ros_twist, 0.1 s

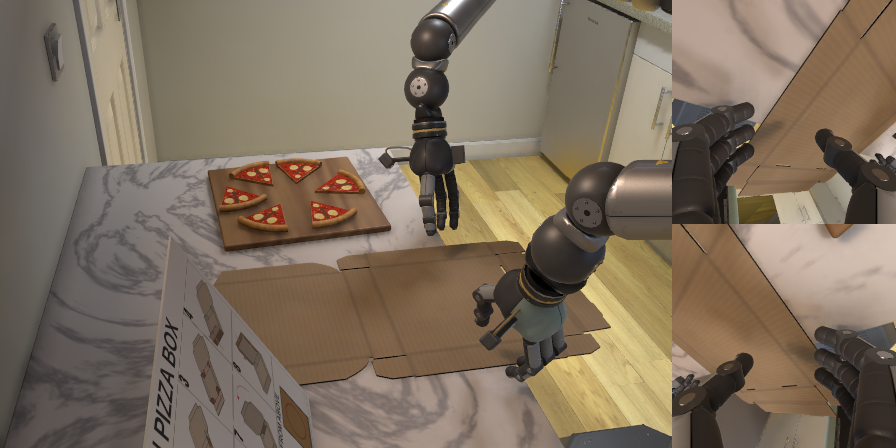R 518 -159 55, -2 44 -90, -50 -78 -37, 59, tips 0 -40 145, 23 38 147, 0 38 147, -23 38 146. L 515 154 55, 1 -42 -91, 51 -78 37, 59, tips 0 40 145, 23 -37 147, 0 -37 147, -23 -37 146. Base. Camera 873 828 667, -15 -85 -51, -99 17 1

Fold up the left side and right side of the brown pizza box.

right_twist: {linear: {x: -0.142, y: -0.026, z: -0.004}, angular: {x: 0.16, y: -0.08, z: -0.02}}
right_gripper: {position: 0.060}
right_thumb: {thumb_x: 0.000, thumb_y: 0.000, thumb_z: 0.000}
right_index: {index_x: 0.000, index_y: 0.000, index_z: 0.000}
right_middle: {middle_x: 0.000, middle_y: 0.000, middle_z: 0.000}
right_ring: {ring_x: 0.000, ring_y: 0.000, ring_z: 0.000}
left_twist: {linear: {x: -0.143, y: 0.019, z: -0.005}, angular: {x: -0.24, y: -0.10, z: 0.02}}
left_gripper: {position: 0.059}
left_thumb: {thumb_x: 0.000, thumb_y: 0.054, thumb_z: 0.010}
left_index: {index_x: 0.000, index_y: -0.034, index_z: 0.005}
left_middle: {middle_x: 0.000, middle_y: -0.034, middle_z: 0.005}
left_ring: {ring_x: 0.000, ring_y: -0.034, ring_z: 0.004}
cmd_vel: {linear: {x: 0.000, y: 0.000}, angular: {z: 0.00}}
